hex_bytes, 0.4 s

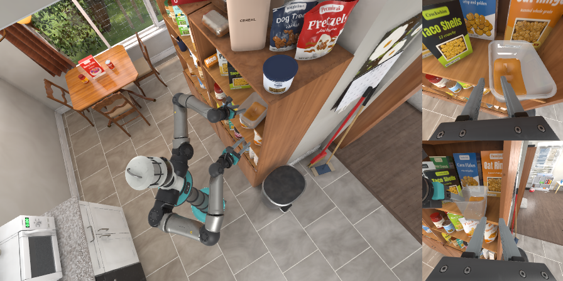R 25 900 392, 60 36 71, 73 10 -67, 28. L 14 932 617, 58 62 54, 73 -9 -68, 37. Camera 2493, -15 90 41, 99 16 0

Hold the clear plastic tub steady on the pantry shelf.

800800800800800800A5B800800800800800800C3A
